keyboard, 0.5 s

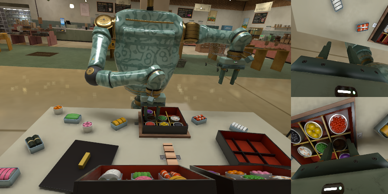R 55 405 644, 1 100 0, -100 1 -6, 44. L 430 238 757, 0 100 1, -100 0 -6, 52. Base. Camera 447, 3 42 91, 100 -7 0

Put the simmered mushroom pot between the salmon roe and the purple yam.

R> r1 j3 z15
